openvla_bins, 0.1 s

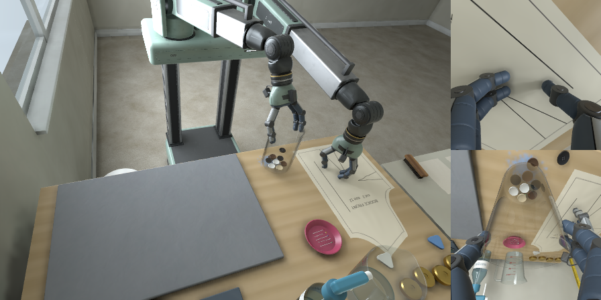R 184 -54 797, 17 90 40, 82 -35 45, 91, tips 0 -55 146, 12 53 147, -12 53 147. L 376 66 909, -9 70 71, -82 -46 35, 42, tips 0 30 145, 12 -29 146, -12 -29 147. Camera 679, 9 -69 -72

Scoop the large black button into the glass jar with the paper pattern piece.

128 113 139 136 124 126 154 128 128 128 128 128 128 128 128 128 126 128 126 128 126 125 86 128 128 128 128 128 128 128 128 128
